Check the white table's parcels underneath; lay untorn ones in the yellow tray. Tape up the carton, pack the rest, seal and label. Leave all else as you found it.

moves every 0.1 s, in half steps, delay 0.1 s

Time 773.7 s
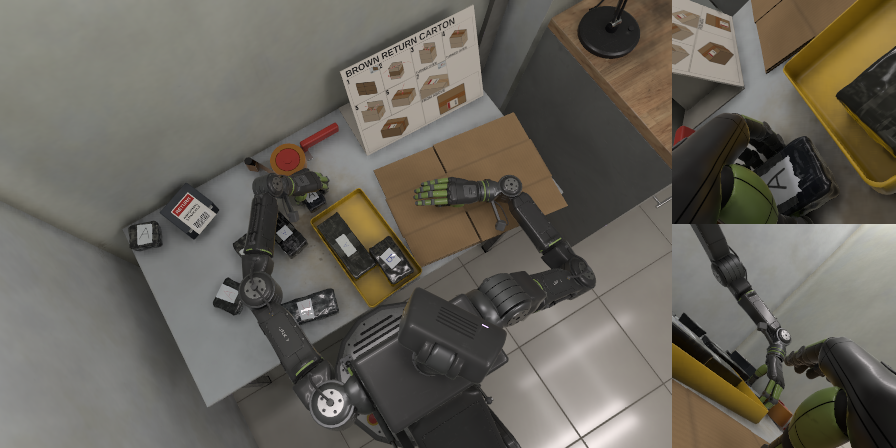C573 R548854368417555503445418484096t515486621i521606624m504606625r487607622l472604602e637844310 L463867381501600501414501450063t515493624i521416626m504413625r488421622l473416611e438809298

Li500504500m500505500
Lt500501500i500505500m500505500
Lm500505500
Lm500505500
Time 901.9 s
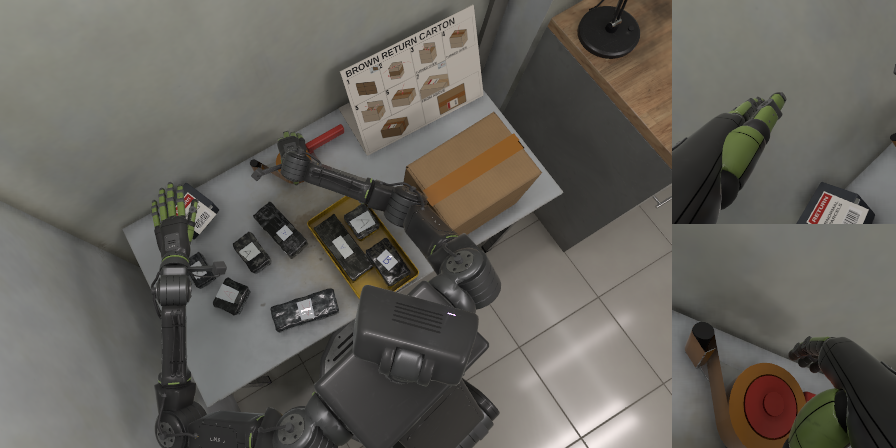C573 R450848400500600500473500596096t515480619i521613619m504614621r488615617l472612597e529807350 L393800340490588546519547414030t556396575i526357597m504347602r482355597l460378586e403791224

R508468486
R506486494
hold
hold
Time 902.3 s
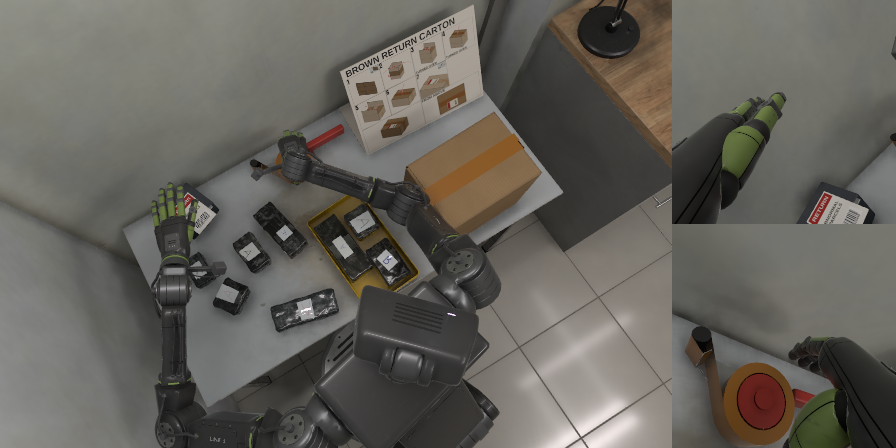C573 R451843398500600500473500596096t515480619i521613619m504614621r488615617l472612597e530807351 L393800340490588546519547414030t556396575i526357597m504347602r482355597l460378586e403791224

hold
R501496498e504486514
Re509472528
R502496501e513464533
Re511460532
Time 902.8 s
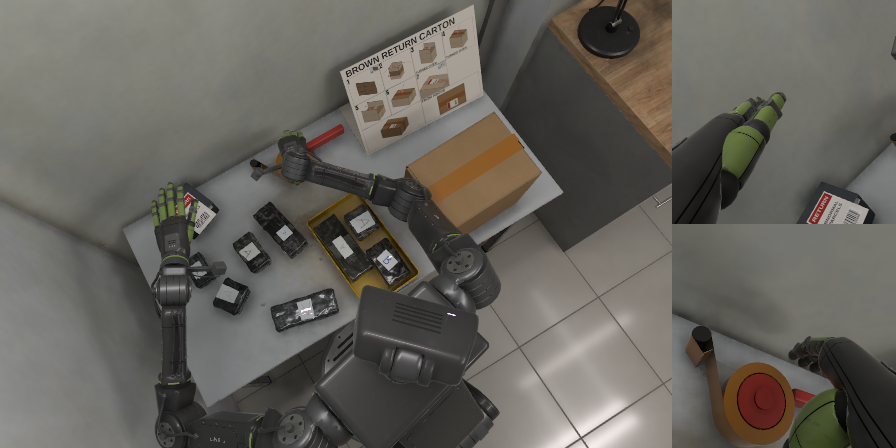C573 R451843398500600500473500596096t515480619i521613619m504614621r488615617l472612597e532804354 L393800340490588546519547414030t556396575i526357597m504347602r482355597l460378586e403791224

R501498498e509458531
Re506458529
Re504458525
Re503458523
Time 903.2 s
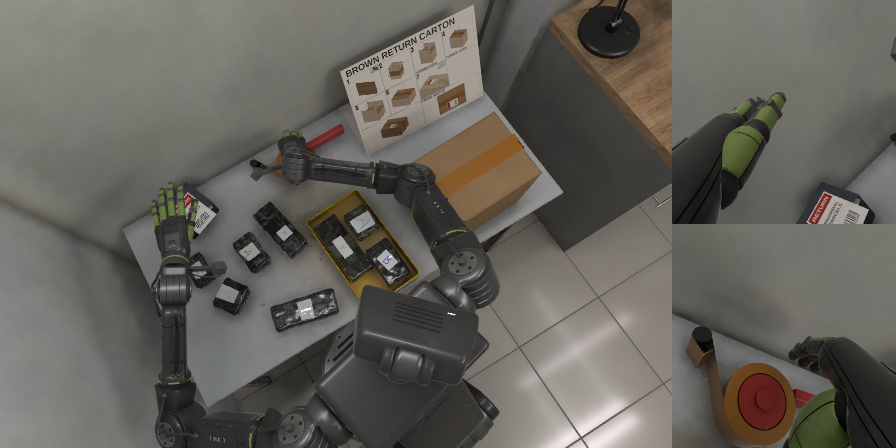C573 R451843398501600500473500596096t515480619i521613619m504614621r488615617l472612597e534795361 L393800340490588546519547414030t556396575i526357597m504347602r482355597l460378586e403791224

R501496498499498502500e498456522
Re497466517
R501496498500500500500
hold
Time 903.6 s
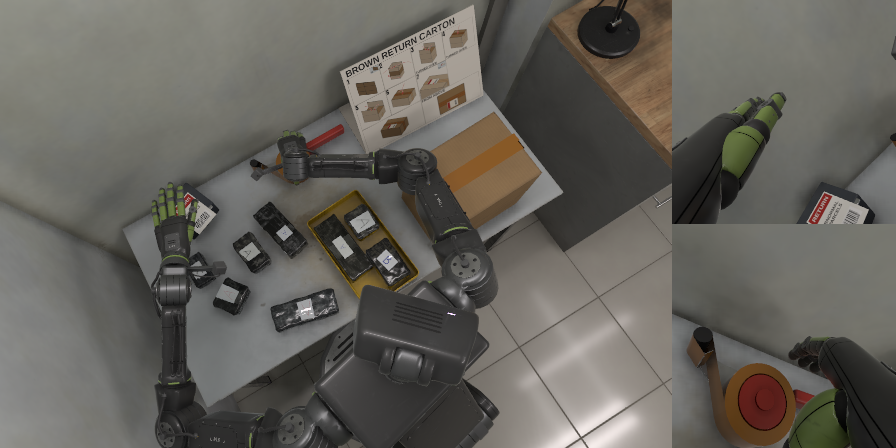C573 R451843398500600500473500596096t515480619i521613619m504614621r488615617l472612597e535787365 L393800340490588546519547414030t556396575i526357597m504347602r482355597l460378586e403791224

hold
hold
R504496498 L504496498501500498500
R509480489 L505492491502496489500
R514460476 L507484483503490479500
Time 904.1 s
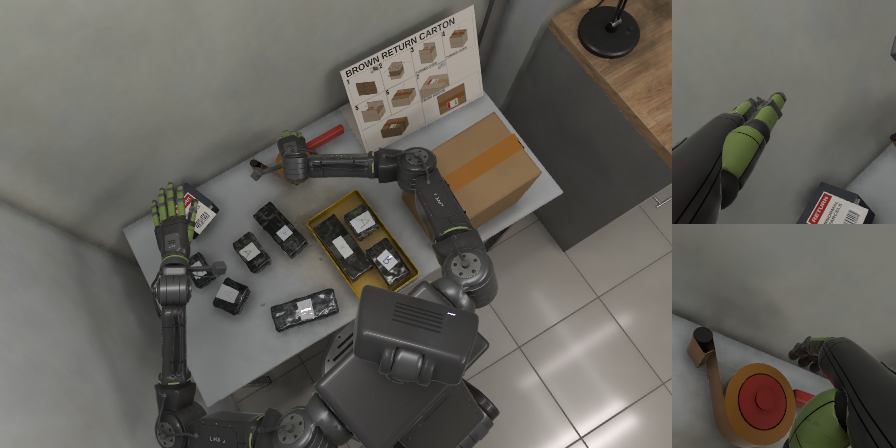C573 R451843398500600500473500596096t515480619i521613619m504614621r488615617l472612597e535786365 L394800340490588546519547414030t556396575i526357597m504347602r482355597l460378586e403791224

R522432462498500503500 L511474474507482465500
R527410454497502510500e538472518 L516470465510476452500
R529398455490508524500e550474518 L519466460511474446500
R530396457483512536500e564482514 L519468460510474443500
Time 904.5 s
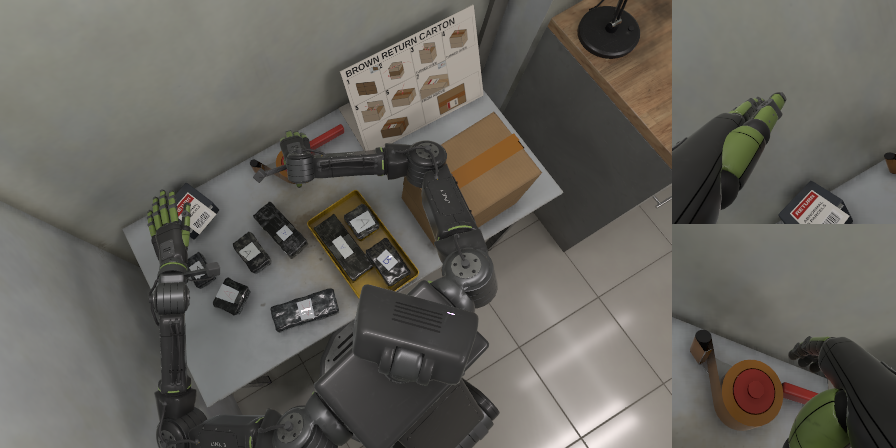C573 R455829391497600499474500596096t515480619i521613619m504614621r488615617l472612597e541782368 L396795335507586551541544420030t556396575i526357597m504347602r482355597l460378586e403793220

R530394462478514545500e568486510 L519474460510474443500
R527394462476514549500 L519482460509474445500
R527402462475514550500 L519488460508474444500
R527410462472514551500 L519492460508474444500
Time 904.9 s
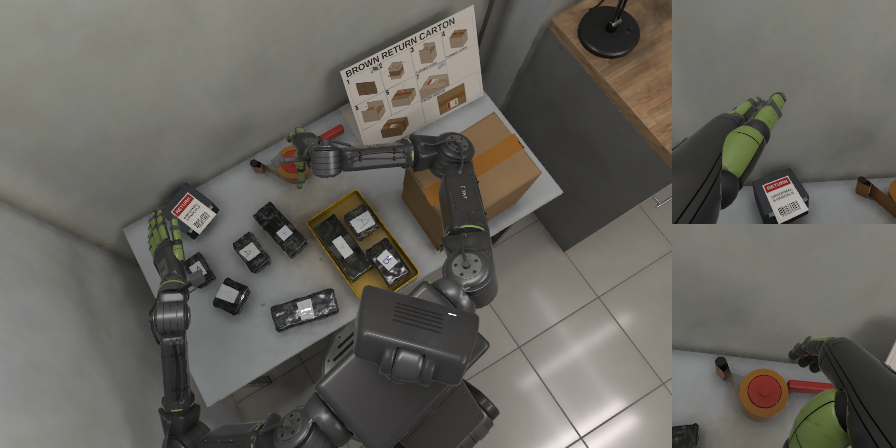C573 R459806382465593487483507598096t515480619i521613619m504614621r488615617l472612597e555779371 L401789327530573561571526435030t556396575i526357597m504347602r482355597l460378586e406796212

R525416461469512549500 L522496459508474444500
R526420460468510546500e561494492 L522500459506474443500
R526428460466510545500 L522508459506474443500
R524436459462508545500 L523514458506474443500
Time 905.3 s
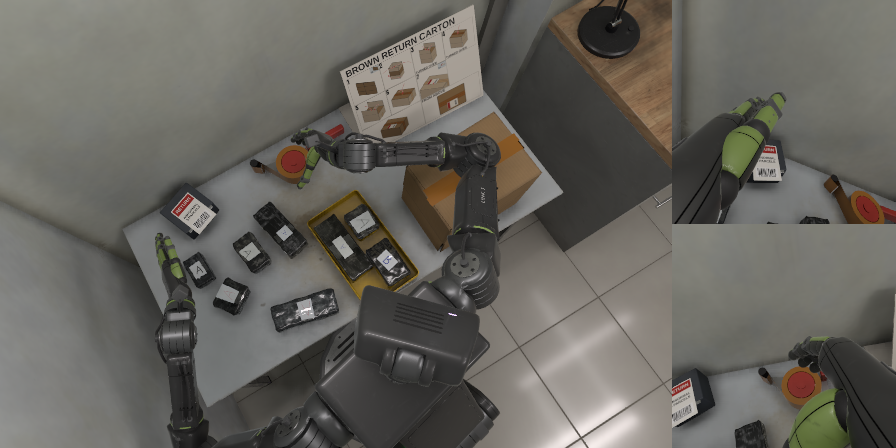C573 R464787373433569474487524596096t515480619i521613619m504614621r488615617l472612597e569779369 L406788318544553573587494452030t556396575i526357597m504347602r482355597l460378586e410801205

R523444458461506542500 L523518458503474444500
R522452459461506538500 L522518462502476445500
R518464466468504530500 L517514471502480457500
R512474477479502520500 L512510479502486473500
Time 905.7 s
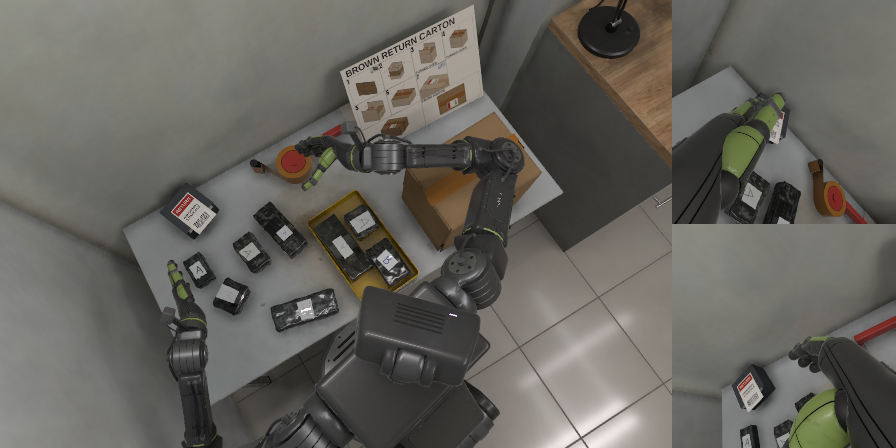C573 R468773364414536464483546587096t515480619i521613619m504614621r488615617l472612597e582779366 L411791310546530584585458468030t556396575i526357597m504347602r482355597l460378586e418806196

R505486487489500510500 L506504490501494487500
hold
L501498498
hold
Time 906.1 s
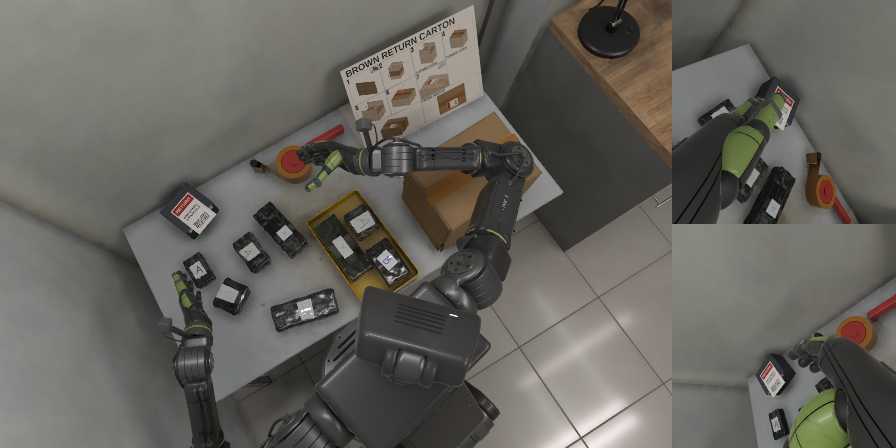C573 R469770361411523462479553582096t515480619i521613619m504614621r488615617l472612597e585779364 L412793308544523587581447473030t556396575i526357597m504347602r482355597l460378586e421808194

L504498498500500500500
hold
Rt505503501i501502499 L501498498
Rt534525504i502510495m500507499r500502499
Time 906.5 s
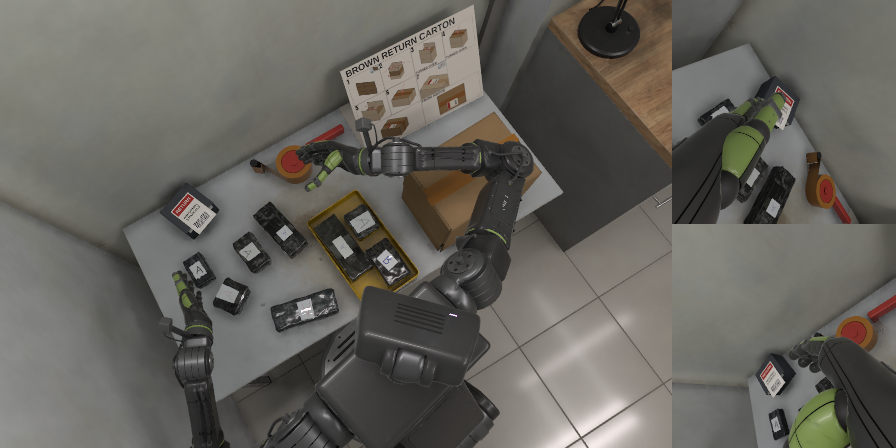C573 R469770361411523462479553582096t515480619i521613619m504614621r488615617l472612597e585779364 L412793308544523587581447473030t556396575i526357597m504347602r482355597l460378586e421808194

Rt558558493i503516491m500517496r498511495l497502498
Rt554586472i504523483m501530488r497518491l494505496
Rt516595455i504519484m501528485r496521488l491508493
Rt483571461m501518487r497516489l491508490
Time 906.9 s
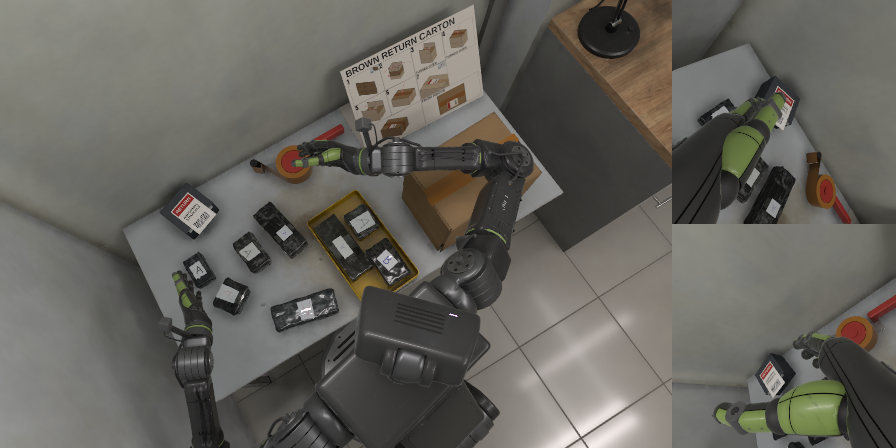C573 R469770361411524462479553582084t574532613i524630610m504633617r486625613l469614595e585779364 L412793308544523587581447473030t556396575i526357597m504347602r482355597l460378586e421808194

Rt475538480i501506493r498510491l494507492
Rt484513494m500504496r499507493l497503495
Rt493504499i500502498m500503498
Rl499500500 B499498500
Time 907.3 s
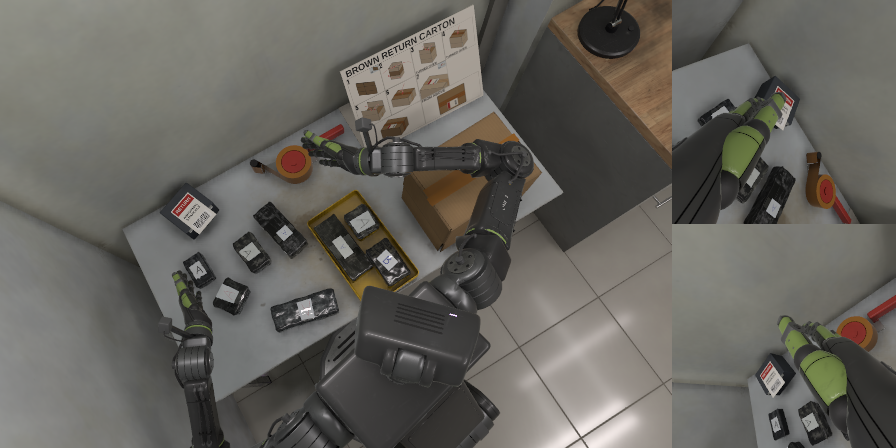C573 R469770361411524462479553582030t559602575i526643597m505651603r483643600l461622587e585779364 L412793308544523587581447473030t556396575i526357597m504347602r482355597l460378586e421808194

Rt498501500l500499500 B496493498
B492486496
R509496501l500502498 B488479493
Rt501500499l499503497 B484472491
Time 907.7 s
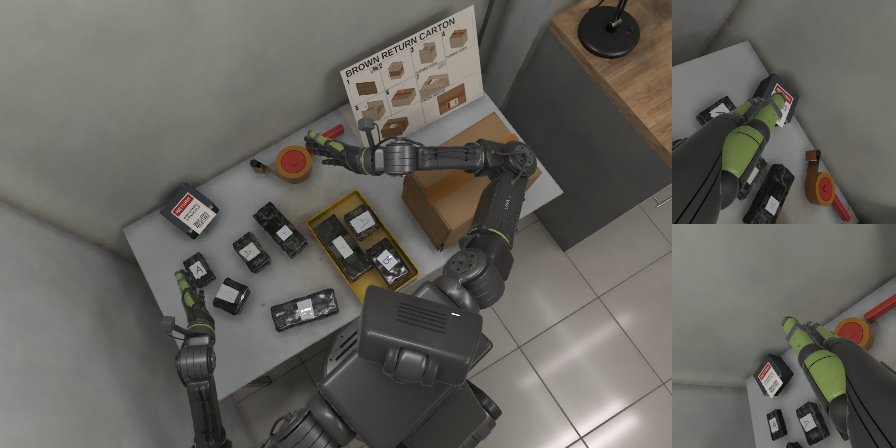C573 R472770361411524462479553582030t556604575i527644597m505653602r483645598l461620588e589779365 L415793309545523586580447473030t556396575i526357597m504347602r482355597l460378586e424808195

B479465489
Rt499500500 B476459488
Rt499500500l500499500 B473454486
B471450485
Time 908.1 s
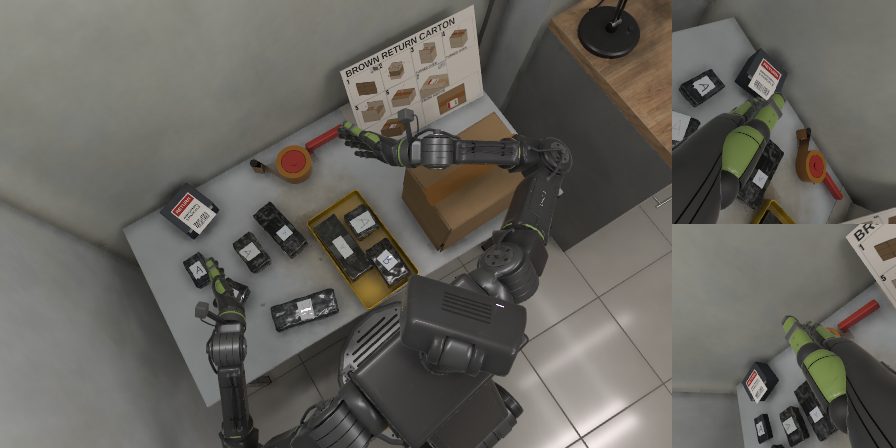C573 R493770367409524465482553583030t556604574i527644597m505653602r483645598l460622587e610779366 L434793316547523585580447470030t556396575i526357597m504347602r482355597l460378586e439808202

Rl500499500 B468447484
Rl500503496 B466444483
B465441482
B465440481
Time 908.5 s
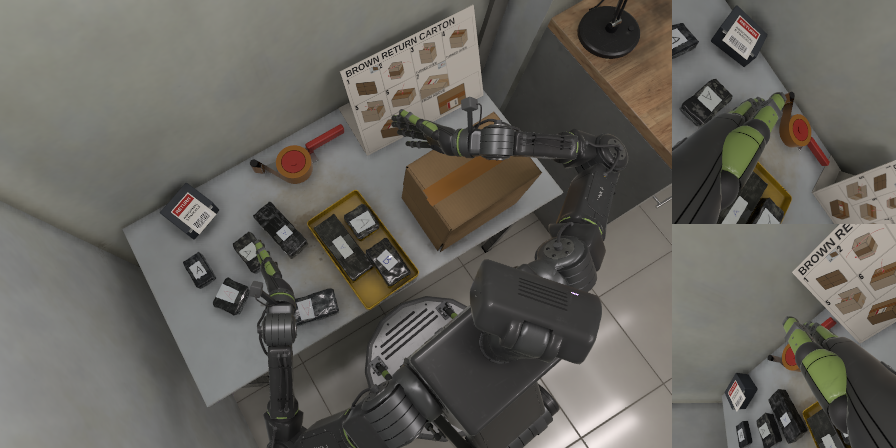C573 R525770373408524470486553584030t555604574i527644597m505653602r483645598l461619590e642779367 L464793325551523582578447466030t556396575i526357597m504347602r482355597l460378586e463808211

B465440481
B465441482
B466443483
B467445483
